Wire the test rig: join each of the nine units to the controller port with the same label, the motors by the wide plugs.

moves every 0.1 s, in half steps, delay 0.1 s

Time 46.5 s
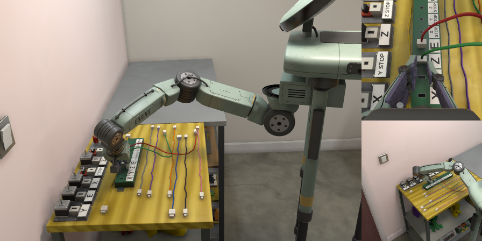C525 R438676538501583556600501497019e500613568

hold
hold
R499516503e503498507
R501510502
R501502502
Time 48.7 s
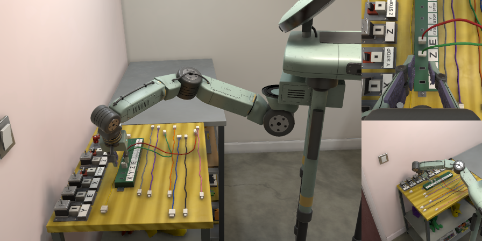C525 R438665533502588547600499498027e501610568

R489452453456500503500
R487476453451500501500
R485498454446500501500
R487518453444500501523e499530555
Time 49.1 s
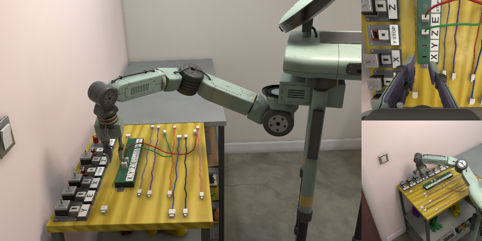C525 R435657523500599515600500498027e503607572

R488526451444500501500e500540558
R488528449444500501500e498554557
R487530451444500501500e500564558
R487532451444500501500
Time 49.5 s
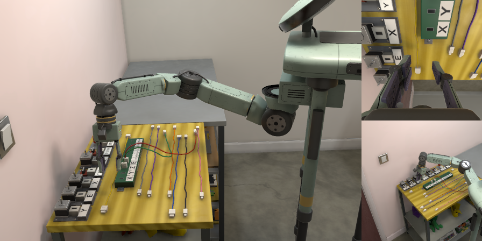C525 R433662512500596473600500498046e502616583

R488532451444502501500
R488532451444502501500
R489526457451500501500
R490524465460500501500
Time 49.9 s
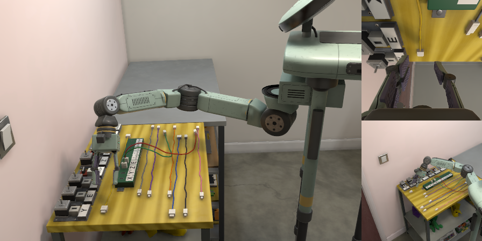C525 R430668501499578437600500497050e502634593

R495518472470500501500
R498510484483500501500
R499506492492500501500
hold
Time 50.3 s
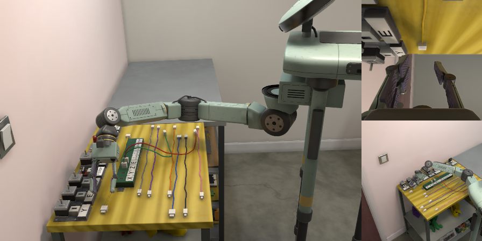C525 R429671496498565424600500498050e502647595

hold
hold
R499508498500500500476e500498500
R500518494e499502498
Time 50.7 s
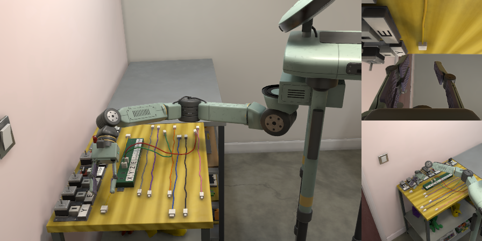C525 R429671496498564423600500498050e502648595

R501530487
R502536484
R502532488
R500526494499502498500
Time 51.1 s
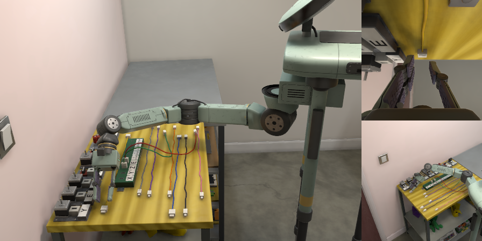C525 R429678493498564423600500498026e502650594

R499520498
R500512500500500500500
hold
hold
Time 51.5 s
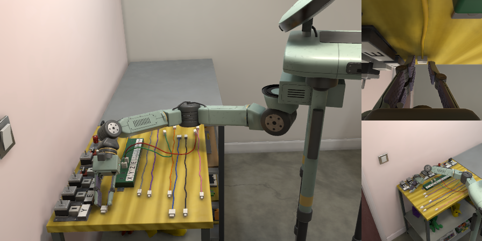C525 R429681493498564423600500497026e502653594

R500502500500500500474
hold
hold
hold
hold
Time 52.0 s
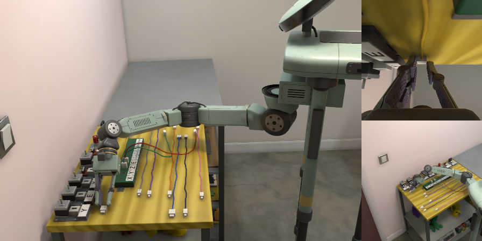C525 R429681493498564423600500497020e502653594

hold
hold
hold
R501498497506500500500
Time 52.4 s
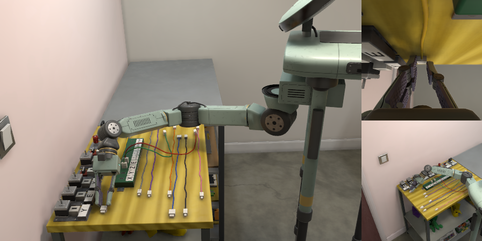C525 R429681493498564423600500497019e502653594

R500492496514500498500
R500482494523500499500
R499470492532500500500
R501464491540500499500e480406441
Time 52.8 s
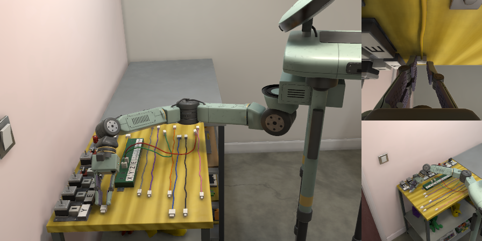C525 R429680492498571430600500497019e500647591

R501462491547500498500
R503458497549500499500
R506458504549500499500
R510458513549500499500
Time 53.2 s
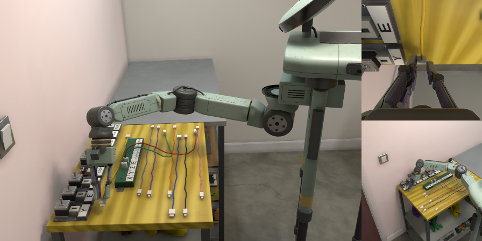C525 R429671491499590457600499497019e497628576

R514460523549498499500
R514466535551498498500
R514472544551500498500e511462437
R514480555549500499500e509470453
